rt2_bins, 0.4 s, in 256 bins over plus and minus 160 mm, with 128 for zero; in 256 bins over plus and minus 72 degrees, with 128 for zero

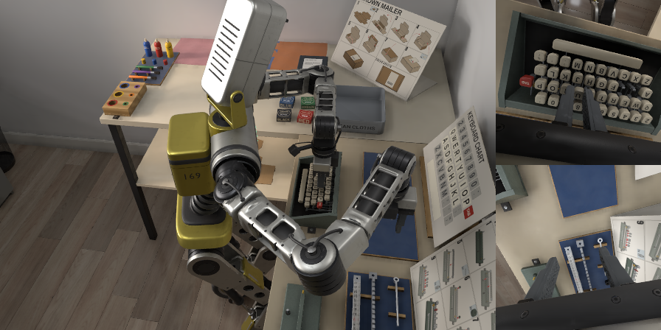R 392 -276 181, 0 0 -100, 96 -27 0, 60. L 298 -7 74, 0 0 -100, 27 96 0, 14. Base. Camera 74 -932 1051, 1 73 -69, 99 -7 -7

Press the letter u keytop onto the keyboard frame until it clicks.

0 128 128 128 128 128 128 117 130 128 123 128 128 128 255 128 128 128
